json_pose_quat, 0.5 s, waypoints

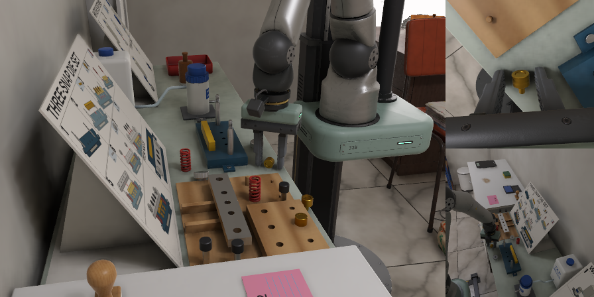R 290 -278 -12, 0 0 -100, -50 -86 0, 34. Camera 1103 -512 421, -89 15 -43, 17 98 -1
{"arm": {"position": [0.290, -0.278, -0.012], "rotation": [0.001, 0.965, -0.261, 0.002], "gripper": 0.034}}

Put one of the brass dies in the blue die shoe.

{"arm": {"position": [0.297, -0.283, -0.007], "rotation": [-0.069, 0.928, -0.250, -0.269]}}
